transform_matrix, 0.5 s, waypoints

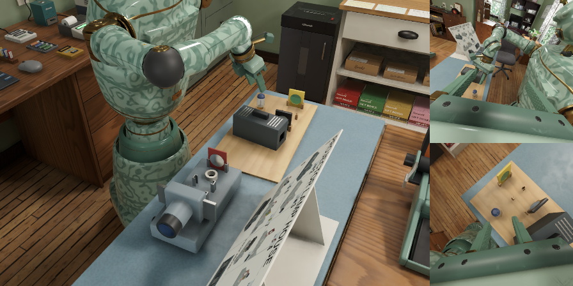R 467 8 127, 19 37 -91, 89 -45 1, 45. L 368 194 356, -1 -95 -30, -100 0 3, 110. Base. Camera 896 -989 737, -40 68 -62, 87 50 -1
right matrix: 0.411 0.891 0.193 0.467 0.811 -0.454 0.369 0.008 0.416 0.005 -0.909 0.127; gripper: 0.045
left matrix: 0.032 -0.999 -0.006 0.368 -0.303 -0.004 -0.953 0.194 0.952 0.033 -0.303 0.356; gripper: 0.110
base: 0.000 0.000 0.000

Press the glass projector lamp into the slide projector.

right matrix: 0.400 0.897 0.191 0.464 0.812 -0.443 0.380 0.036 0.425 0.003 -0.905 0.108
left matrix: 0.031 -0.999 -0.006 0.367 -0.303 -0.004 -0.953 0.194 0.953 0.032 -0.303 0.356
base: 0.000 0.000 -0.001
